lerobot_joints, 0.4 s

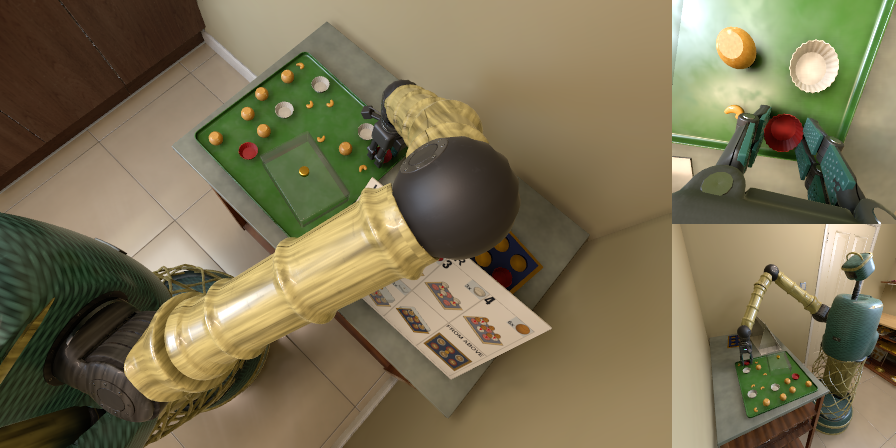R joints 137 34 9 104 131 42 -40, 719 -400 32, 1 1 -100, 89 -46 0, 44. Torso joints 598. Base. Camera 225 -447 930, 27 8 -96, 42 -91 4
{"j1.pos": 137.4, "j2.pos": 34.1, "j3.pos": 8.9, "j4.pos": 104.3, "j5.pos": 130.9, "j6.pos": 42.1, "j7.pos": -39.9, "grip.pos": 40, "t1.pos": 598.4, "forward.pos": 0.0, "left.pos": 0.0, "turn_left.pos": 0.0}

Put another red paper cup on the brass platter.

{"j1.pos": 142.7, "j2.pos": 36.2, "j3.pos": 6.8, "j4.pos": 104.2, "j5.pos": 132.4, "j6.pos": 46.0, "j7.pos": -41.0, "grip.pos": 37, "t1.pos": 599.1, "forward.pos": 0.0, "left.pos": 0.0, "turn_left.pos": 0.0}
